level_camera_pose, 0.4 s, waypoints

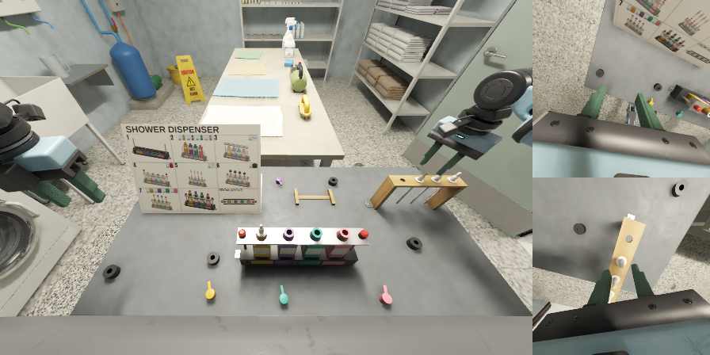R 474 351 361, 0 100 0, -51 0 86, 36. L -357 278 199, 1 100 1, 99 -1 15, 52. Base. Head 0 48. Camera 1333, 0 74 67, 100 0 0
R618588340500600500449500586036 L411570300501600501599499515052 B500500500 E500500

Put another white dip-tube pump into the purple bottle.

R618594341500600500449500586032
